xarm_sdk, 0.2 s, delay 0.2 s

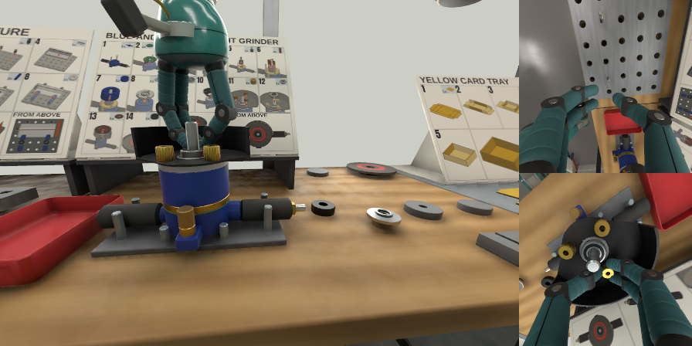R 454 44 120, 13 3 -99, 49 87 9, 5, tips 0 -12 144, 12 9 145, -12 12 147. L 372 452 195, 0 0 -100, 98 -17 0, 19, tips 0 19 145, 12 -18 146, -12 -18 147. Base. Head -6 16. Camera 189 -10 146, 96 -10 -27, -11 -99 0
right.set_servo_cartesian([453.6, 43.6, 120.4, 175.0, 5.7, 150.3])
right.set_gripper_position(32)
right.move_thumb(0.0, -11.5, 144.0)
right.move_index(11.5, 9.1, 145.0)
right.move_middle(-11.5, 11.6, 146.6)
left.set_servo_cartesian([372.1, 452.4, 194.9, 179.8, -0.1, 80.0])
left.set_gripper_position(129)
left.move_thumb(0.0, 18.6, 145.1)
left.move_index(11.5, -17.7, 146.5)
left.move_middle(-11.5, -17.7, 146.7)
base.move(0.0, 0.0, 0.0)
head.move(-6.1, 15.8)

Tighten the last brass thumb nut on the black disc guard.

right.set_servo_cartesian([454.6, 43.5, 120.4, 175.0, 5.7, 149.8])
right.set_gripper_position(54)
right.move_thumb(0.0, -14.4, 144.2)
right.move_index(11.5, 11.7, 145.2)
right.move_middle(-11.5, 13.6, 146.9)
left.set_servo_cartesian([372.5, 452.4, 194.8, 179.8, -0.1, 80.0])
left.set_gripper_position(130)
left.move_thumb(0.0, 19.5, 145.1)
left.move_index(11.5, -18.5, 146.5)
left.move_middle(-11.5, -17.6, 146.8)
base.move(0.0, -0.1, 0.0)
